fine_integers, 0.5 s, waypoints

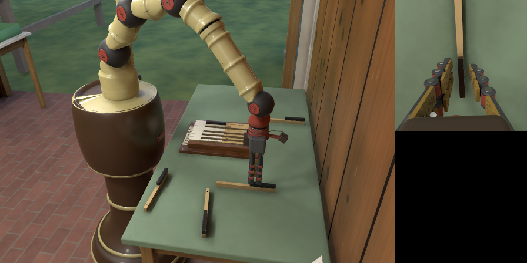R 671 -203 884, -1 0 -100, -15 99 0, 29. Base. Camera 832 -1145 1640, -31 80 -52, 94 35 -3
67058,-20265,88411,2385,-31264,42,2866,0,0,0

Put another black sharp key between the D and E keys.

67055,-20331,86012,2384,-31275,46,2864,-2,5,0
